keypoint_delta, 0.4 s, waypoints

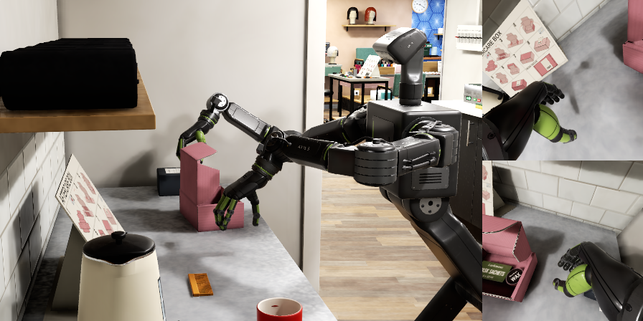R -153 435 2123, 14 88 -45, -98 7 -17, 26, tips 15 27 124, 21 67 126, 4 68 126, -12 68 121, -28 70 109. L -6 494 1626, 0 100 1, 97 0 26, 73, tips 15 -3 125, 21 -90 126, 4 -90 126, -12 -91 122, -27 -92 108. Base. Camera 576, 0 20 98, 100 0 0

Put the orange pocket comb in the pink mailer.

R500500500504500500496500499t500499500i500500499m500500500r500500500 L444525358504501497492500505t500500500i500500500m500500500r500500500l500500500 B500500500
